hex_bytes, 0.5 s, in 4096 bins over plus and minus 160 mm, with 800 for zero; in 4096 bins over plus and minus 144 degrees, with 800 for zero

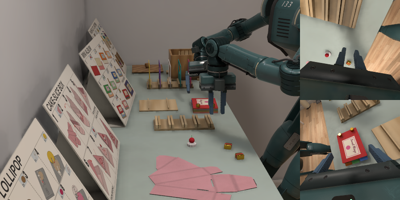R 204 531 1912, -2 69 -73, -98 12 14, 110. L 211 506 1553, 1 100 -1, 100 -1 4, 25. Base. Camera 597, 0 29 96, 100 2 0

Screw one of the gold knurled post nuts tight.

7AE81182380480C7AA000800800800800800800C4A800800800
